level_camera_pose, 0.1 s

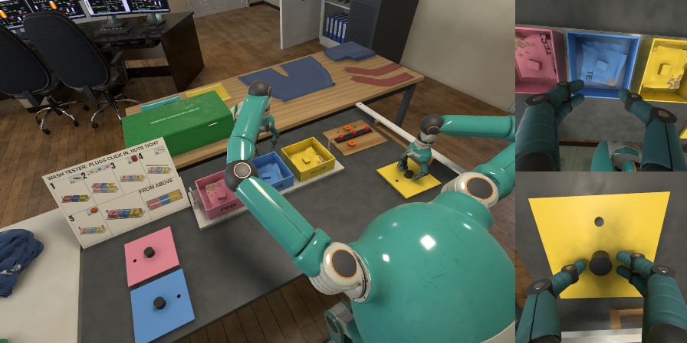R 554 814 743, 0 100 -1, -39 1 92, 44, tips 0 -31 145, 12 30 146, -12 30 146. L -30 644 758, 0 100 0, 90 0 43, 49, tips 0 34 146, 12 -32 147, -12 -32 147. Base. Camera 850, -6 71 70, 100 9 0
R638703436500600499461501592044t500500500i500500500m500500500 L493661439500600500590500543049t500500500i500500500m500500500 B500500500

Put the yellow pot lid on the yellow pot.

R638706435500600499461501592043t500500501i500501500m500500501
